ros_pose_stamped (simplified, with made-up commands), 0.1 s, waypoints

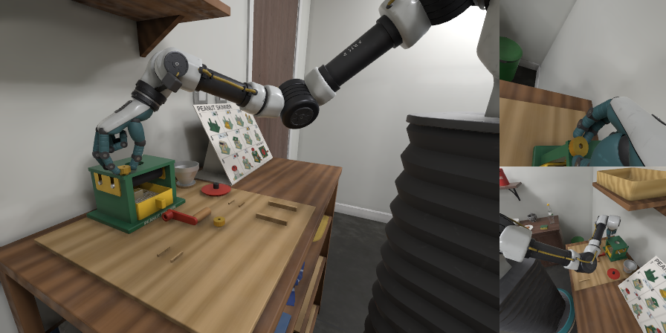R 527 -495 152, 0 0 -100, 100 1 0, 18, tips 11 32 123, 24 64 125, 7 66 126, -10 40 60, -21 39 54. Base. Camera 572 44 303, -53 -79 -29, -83 55 2
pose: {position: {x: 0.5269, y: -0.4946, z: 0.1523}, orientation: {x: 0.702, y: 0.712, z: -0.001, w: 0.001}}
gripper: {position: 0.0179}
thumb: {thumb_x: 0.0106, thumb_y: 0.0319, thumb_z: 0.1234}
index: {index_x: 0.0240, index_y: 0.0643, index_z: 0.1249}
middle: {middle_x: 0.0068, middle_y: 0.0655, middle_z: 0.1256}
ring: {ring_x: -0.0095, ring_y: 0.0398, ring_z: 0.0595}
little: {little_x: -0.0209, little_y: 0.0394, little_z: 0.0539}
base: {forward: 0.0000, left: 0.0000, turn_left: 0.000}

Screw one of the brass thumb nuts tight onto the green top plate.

pose: {position: {x: 0.5268, y: -0.4948, z: 0.1522}, orientation: {x: 0.894, y: 0.448, z: 0.000, w: 0.002}}
gripper: {position: 0.0015}
thumb: {thumb_x: 0.0188, thumb_y: 0.0457, thumb_z: 0.1195}
index: {index_x: 0.0222, index_y: 0.0570, index_z: 0.1227}
middle: {middle_x: 0.0057, middle_y: 0.0548, middle_z: 0.1216}
ring: {ring_x: -0.0095, ring_y: 0.0408, ring_z: 0.0567}
little: {little_x: -0.0210, little_y: 0.0406, little_z: 0.0511}
base: {forward: -0.0001, left: -0.0001, turn_left: -0.001}
